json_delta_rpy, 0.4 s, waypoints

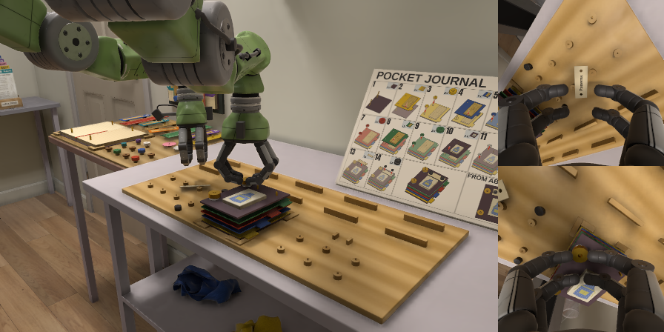R 447 45 869, -7 -5 -100, 55 -84 0, 19, tips 19 -18 130, 18 17 131, -18 11 129, -18 -10 129. L 456 225 866, -12 -17 -98, 66 72 -20, 33, tips 19 25 131, 18 -25 131, -18 -24 131, -18 24 130. Base. Camera -100 -529 1183, 66 68 -33, 71 -70 -2

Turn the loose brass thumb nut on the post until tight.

{"right": {"position": {"x": -3.0, "y": 15.0, "z": -1.3}, "rotation": {"roll": 0.0, "pitch": -0.1, "yaw": -50.6}, "grip": 0.03, "thumb": {"thumb_x": 0.0, "thumb_y": 4.0, "thumb_z": -1.1}, "index": {"index_x": 0.0, "index_y": -7.4, "index_z": -2.2}, "middle": {"middle_x": 0.0, "middle_y": -1.7, "middle_z": -0.4}, "ring": {"ring_x": 0.0, "ring_y": 2.2, "ring_z": -0.8}}, "left": {"position": {"x": 0.0, "y": 0.0, "z": -0.1}, "thumb": {"thumb_x": 0.0, "thumb_y": -0.1, "thumb_z": 0.0}, "index": {"index_x": 0.0, "index_y": -0.3, "index_z": 0.1}, "middle": {"middle_x": 0.0, "middle_y": -0.3, "middle_z": 0.1}, "ring": {"ring_x": 0.0, "ring_y": 0.1, "ring_z": -0.1}}}
